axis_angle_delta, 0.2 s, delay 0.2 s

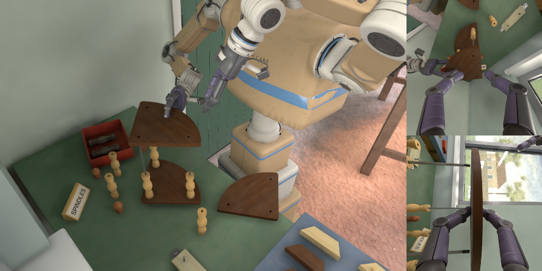R 391 -36 277, 73 68 8, -6 -5 100, 5, tips 0 -11 145, 0 11 146. L 353 115 409, 33 -28 -90, 65 76 0, 41, tips 0 29 146, 0 -28 147. Base. Camera 687 590 802, -42 -62 -66, -83 56 0

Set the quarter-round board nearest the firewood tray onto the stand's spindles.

right position: 0.0 0.0 -1.0; rotation: 0.67 -0.74 -0.10 0.1; gripper: 0.0; thumb: 0.0 3.1 -1.9; index: 0.0 -4.4 -3.3
left position: 0.0 0.0 0.0; gripper: 4.1; thumb: 0.0 0.0 0.0; index: 0.0 0.0 0.0
base: 0.0 0.0 0.0
